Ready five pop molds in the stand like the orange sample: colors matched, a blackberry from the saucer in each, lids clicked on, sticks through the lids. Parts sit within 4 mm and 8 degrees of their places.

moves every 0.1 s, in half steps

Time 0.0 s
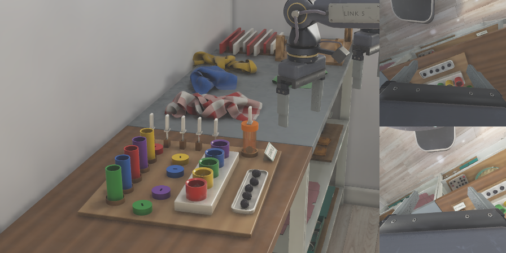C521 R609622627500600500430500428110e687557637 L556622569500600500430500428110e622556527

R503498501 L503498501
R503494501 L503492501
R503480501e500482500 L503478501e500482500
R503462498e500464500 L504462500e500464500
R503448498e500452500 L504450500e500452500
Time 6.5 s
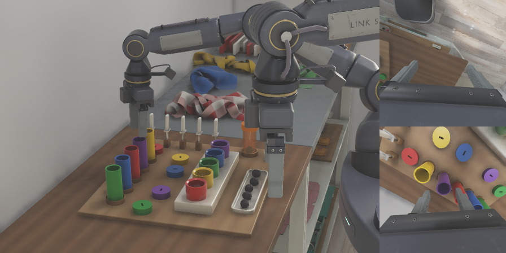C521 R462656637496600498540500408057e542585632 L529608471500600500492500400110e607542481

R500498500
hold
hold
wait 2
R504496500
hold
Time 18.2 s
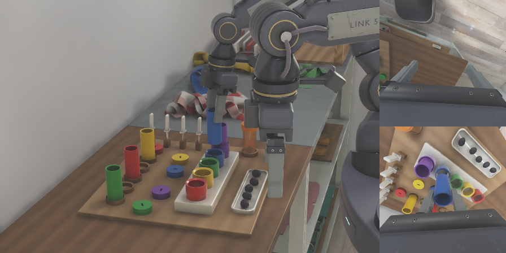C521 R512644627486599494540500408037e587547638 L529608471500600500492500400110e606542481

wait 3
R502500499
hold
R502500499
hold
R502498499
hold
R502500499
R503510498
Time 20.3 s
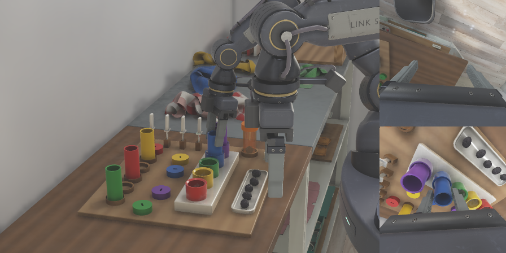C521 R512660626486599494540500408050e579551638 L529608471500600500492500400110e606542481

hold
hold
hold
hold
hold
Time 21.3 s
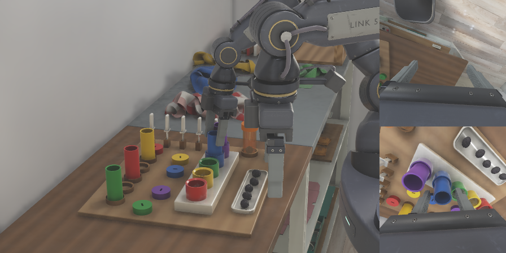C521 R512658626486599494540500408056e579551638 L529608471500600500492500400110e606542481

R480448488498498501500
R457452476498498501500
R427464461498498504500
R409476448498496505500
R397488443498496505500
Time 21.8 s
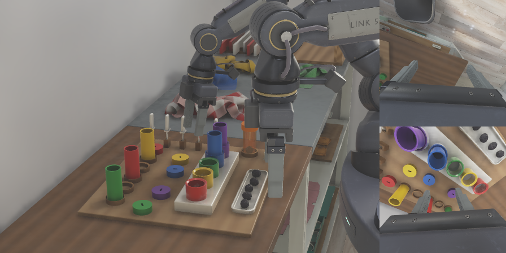C521 R495648617484598492543500409056e575552635 L529608471500600500492500400110e606542481

R397494443498496505500
R398500445497496506500
R395504444497496506500
R395508444498496505500
R398512445498496505500
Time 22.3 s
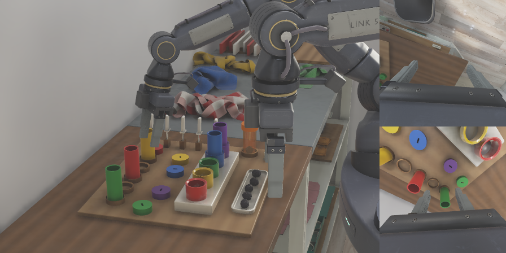C521 R471649604481598490545500411056e555565626 L529608471500600500492500400110e606542481

R398516445497496506500
R402520449497496506500
R426522463498496505500
R452522476
R479512491
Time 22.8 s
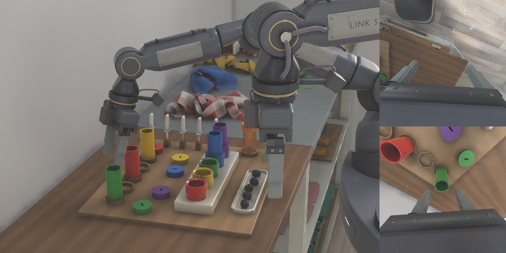C521 R450655593478597488548500412056e539585615 L529608471500600500492500400110e607542481

hold
hold
hold
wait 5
R502514503
R502532503
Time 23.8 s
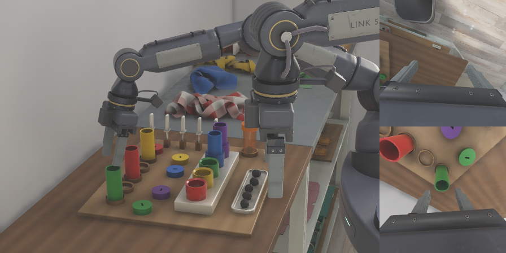C521 R449656592478597488548500412056e539586614 L529608471500600500492500400110e607542481

R505550504
R504552502498500501477
R504538502
R501518502
R502506499
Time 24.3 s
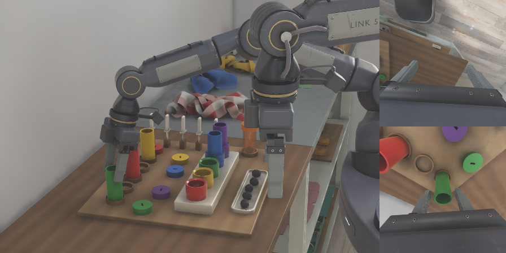C521 R449666593477597487548499412048e537589615 L529608471500600500492500400110e607542481

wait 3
R503500501500500500496
hold
hold
R505482502
R512462505
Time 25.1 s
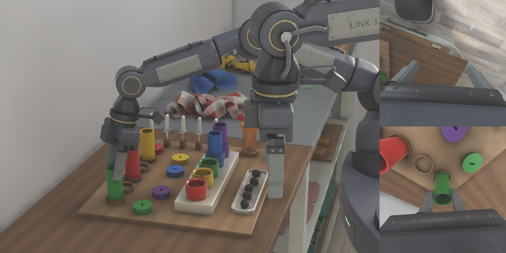C521 R450665593477597487548500412037e537589615 L529608471500600500492500400110e607542481

R537440513
R570434522
R594438532
R606446537
R608456537
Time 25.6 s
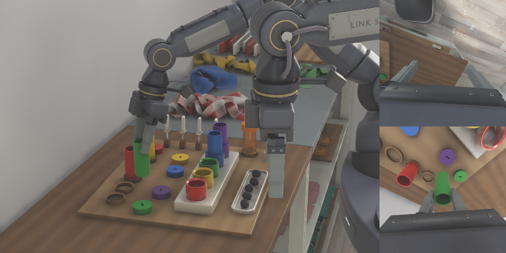C521 R469650600477596487548500412037e552568624 L529608471500600500492500400110e607542481

R610462536
R612468535
R615470536
R613476537
R608484536
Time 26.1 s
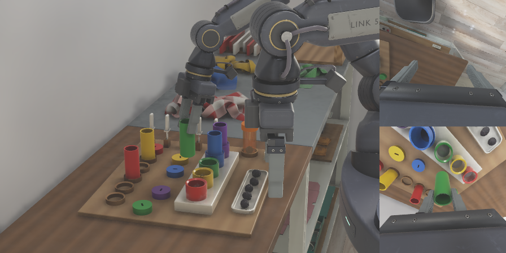C521 R497643609477596487548500412037e575551633 L529608471500600500492500400110e606542481

R587496529
R558506518
R526508509
R509504504
hold
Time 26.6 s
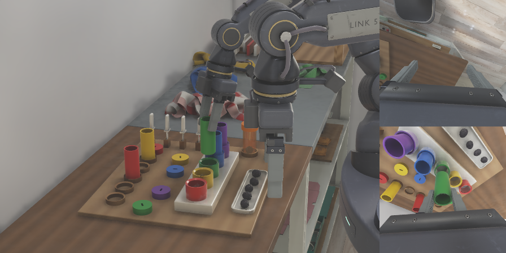C521 R507644612477597487548500412036e586547636 L529608471500600500492500400110e606542481

hold
R504508500
R504520500
R503536501
R500544500
R503548501
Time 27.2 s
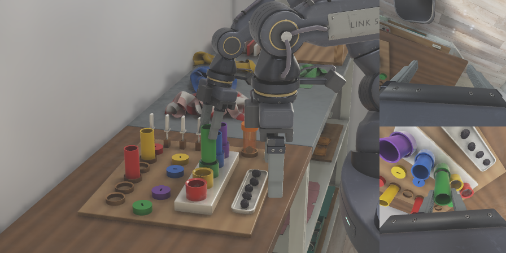C521 R507651612477597487548499412036e582548636 L529608471500600500492500400110e606542481

R503548501
R503540501
R503528501500500500520
R503514501
hold
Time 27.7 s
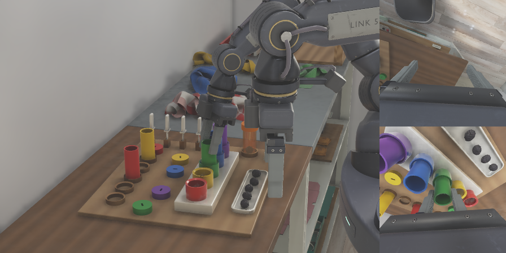C521 R507660612477597487548499412036e577551636 L529608471500600500492500400110e606542481

hold
hold
hold
hold
hold
R500482500
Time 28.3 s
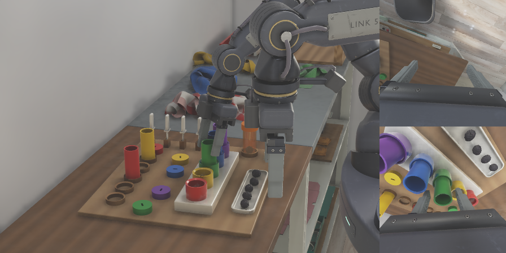C521 R507660612478597487548499412056e577551636 L529608471500600500492500400110e606542481

R501464502
R498446504
R493440511501502497500
R469448531502502495500
R449466552505504493500
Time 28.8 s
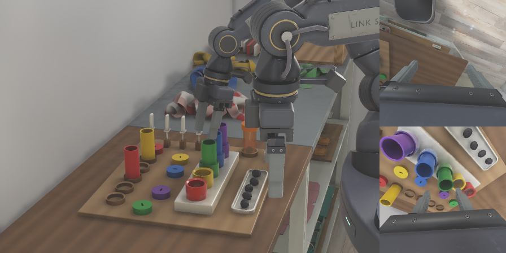C521 R504648615479597488547499412056e581549637 L529608471500600500492500400110e606542481

R433486568504504491500
R428496573504504491500
R426504576504504491500
R428508573507504492500
R427514574507506492500
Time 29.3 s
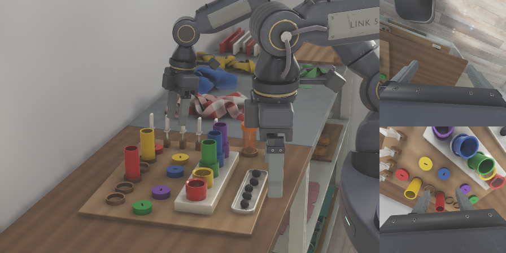C521 R486647633487599493544499410056e566559638 L529608471500600500492500400110e606542481

R427518574507506492500
R428524573505504493500
R436528566505504493500
R452528550503504494500
R471524530
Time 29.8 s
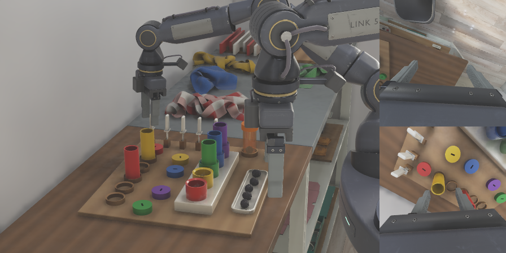C521 R470653648495600497541499409056e548580639 L529608471500600500492500400110e607542481

R488512511503502501500
hold
hold
hold
R503498501
hold
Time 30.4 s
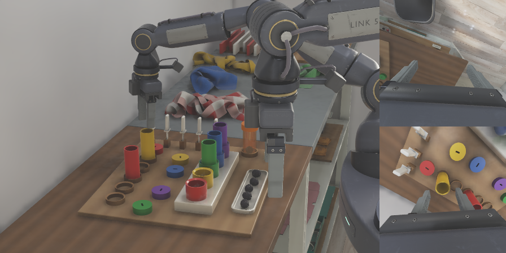C521 R467655651495600498540500408056e546582639 L529608471500600500492500400110e607542481

R503506501
R500524500
R502540499
R503550501
R503544501500498500476
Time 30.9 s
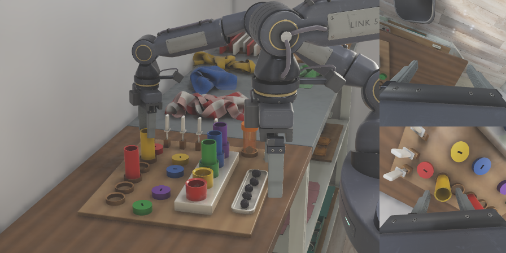C521 R467664651495600498540500408056e545585639 L529608471500600500492500400110e606542481

R503528501
R502512499
hold
hold
hold
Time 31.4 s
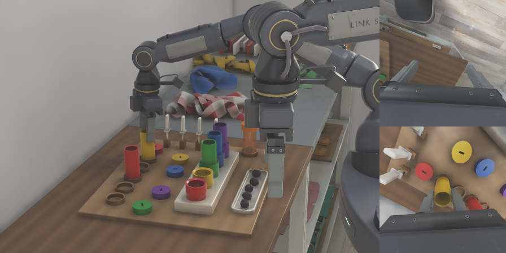C521 R467667651495600498541500409037e544586640 L529608471500600500492500400110e607542481

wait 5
R502498499
hold
hold
R503484498
R506466494
R516446472
R528438448
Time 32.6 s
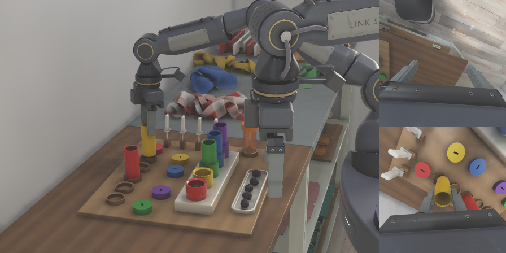C521 R469660647495600498541500409037e546582639 L529608471500600500492500400110e607542481

R539440427
R548446418
R551454411
R553460410
R554468412
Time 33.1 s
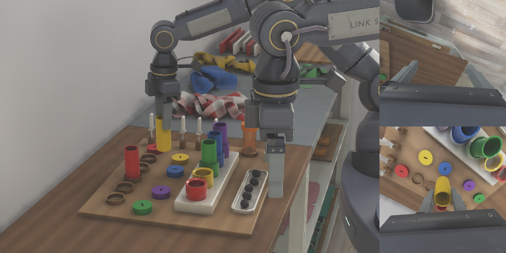C521 R479648628495600498541501409037e557565632 L529608471500600500492500400110e606542481

R558472412
R560476411
R563478412
R567486419
R569494427
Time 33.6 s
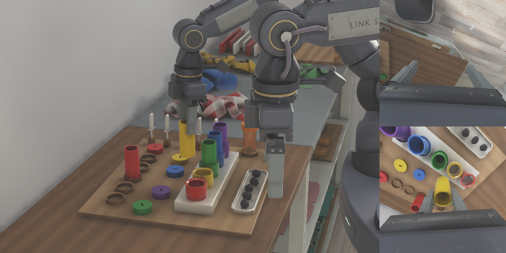C521 R496643604495600498540501409037e568554626 L529608471500600500492500400110e606542481

R558504449
R544508468
R523506487
hold
R503498501
hold
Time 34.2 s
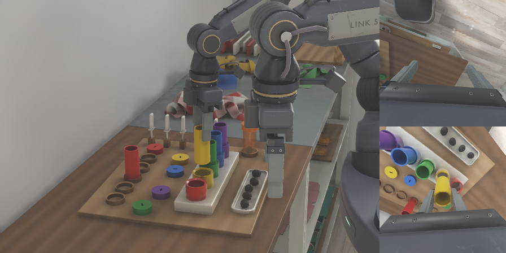C521 R504644598495600498541500409037e572550624 L529608471500600500492500400110e606542481

R503500501
R503510501
R501522502
R501536502
R501544502
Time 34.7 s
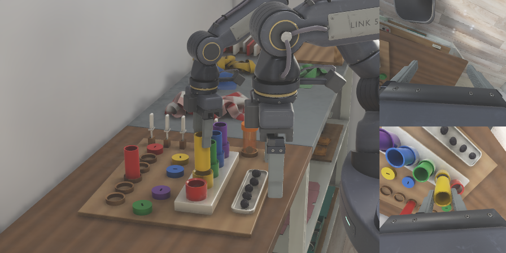C521 R503650598495600498541500409037e570551624 L529608471500600500492500400110e606542481

R503548501
R503550501
R503540501
R503528501500500500519
R503512501
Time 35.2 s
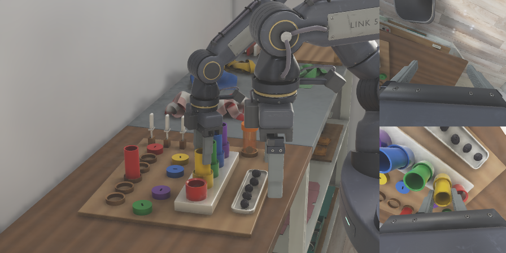C521 R504660598495600498541500409037e566554623 L529608471500600500492500400110e606542481

hold
hold
hold
hold
hold
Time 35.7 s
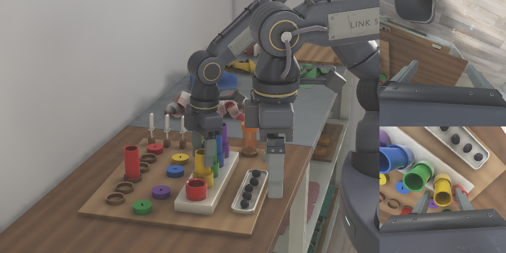C521 R504660598495600498541500409056e565555622 L529608471500600500492500400110e606542481

hold
R501482502
R501462502
R493442504
R482436513499500503500
R451448528
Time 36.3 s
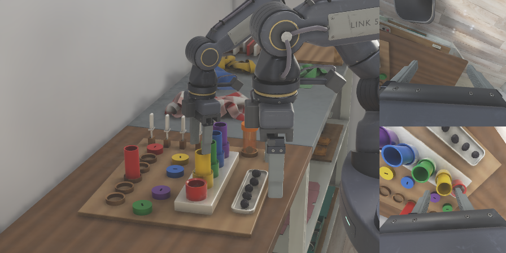C521 R502652598495600498541500409056e569552624 L529608471500600500492500400110e606542481

R423470543499502503500
R406492553
R403502555499500503500
R403510555498500504500
R404516554498500504500
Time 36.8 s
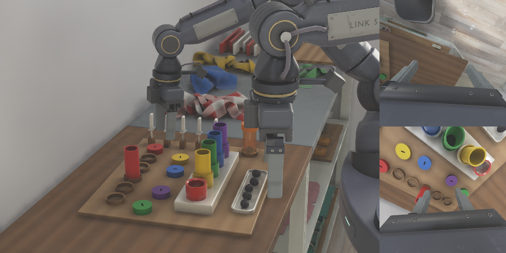C521 R479647611493600497540500408056e556563625 L529608471500600500492500400110e606542481

R404526554498500504500
R410530548498500505500
R436530536
R460526523
R481516511
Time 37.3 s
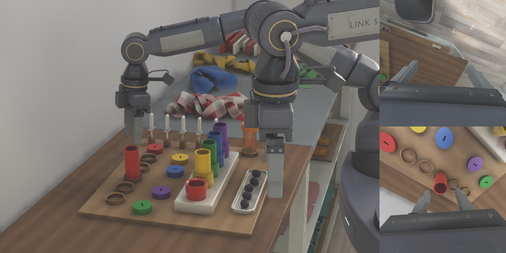C521 R459655621491600496540499408056e542582626 L529608471500600500492500400110e607542481

hold
R503498501
hold
R503500501
R503516501
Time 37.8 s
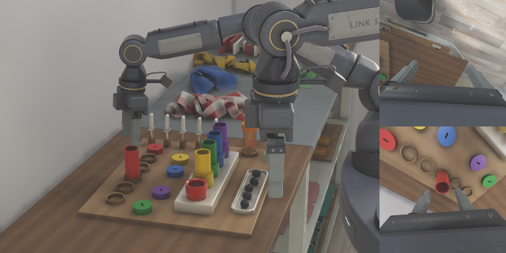C521 R458655622491599496540500408056e541584625 L529608471500600500492500400110e607542481

R503532501
R504546502
R503548501501500502477
R503538501
R503522501
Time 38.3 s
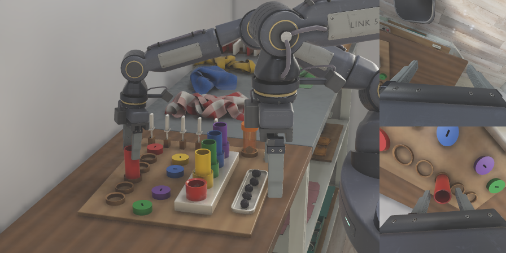C521 R458666622490599496540500408056e540586626 L529608471500600500492500400110e607542481

hold
hold
R502498499
hold
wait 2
R504482500
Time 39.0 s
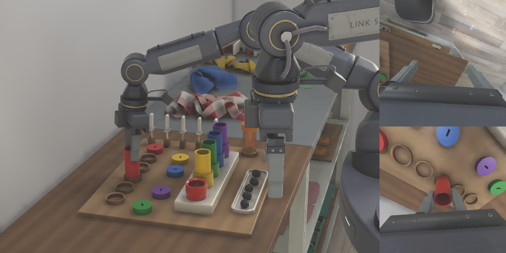C521 R458667622490599496540501408037e540587626 L529608471500600500492500400110e607542481

R509464495
R527444478
R547436457
R563436441
R574446433
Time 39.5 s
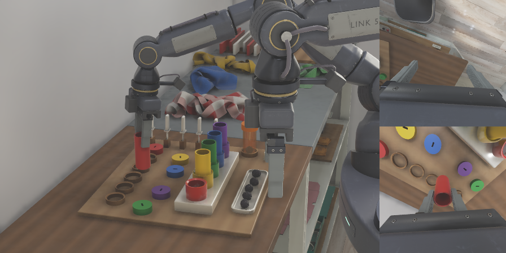C521 R468653613490599496540501408037e547573625 L529608471500600500492500400110e607542481

R579456428e554432490
R579462428
R579466428
R580470427
R584476425
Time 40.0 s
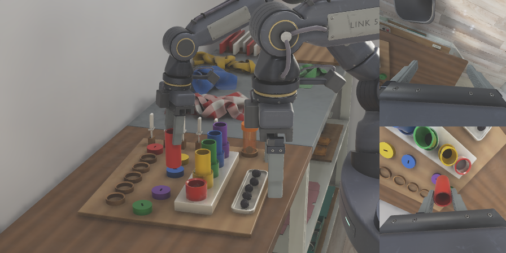C521 R488644594490599496540501408037e562557621 L529608471500600500492500400110e606542481

R578484431
R559496446
R536506466
R519506485
hold
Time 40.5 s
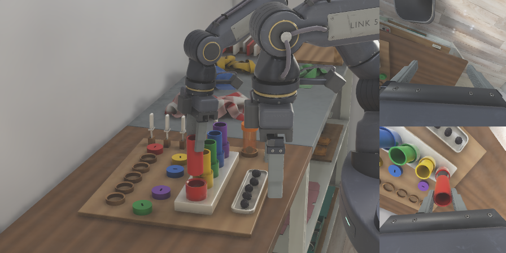C521 R499644584490599496540501408037e568552618 L529608471500600500492500400110e606542481

R503498501
hold
R503500501
R503510501
R501522502
R501534502
